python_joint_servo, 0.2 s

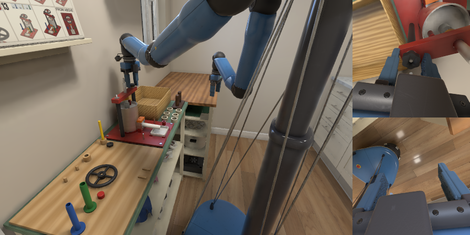R joints 46 1 113 0 -115 -46, 323 -467 142, 0 0 -100, 0 -100 0, 94. L joints -24 55 46 0 -101 -165, 661 -47 249, 1 0 -100, 17 99 0, 42. Torso joints 803. Base. Camera -63 658 557, 46 -75 -47, -85 -53 1
right.servo_j([0.803, 0.023, 1.981, 0.001, -2.003, -0.802])
right.gripper.move(0.094)
left.servo_j([-0.426, 0.957, 0.806, -0.003, -1.758, -2.884])
left.gripper.move(0.042)
torso.move(0.803)
base.move(0.000, 0.000, 0.000)

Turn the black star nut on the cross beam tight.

left.servo_j([-0.426, 0.959, 0.802, -0.004, -1.755, -2.883])
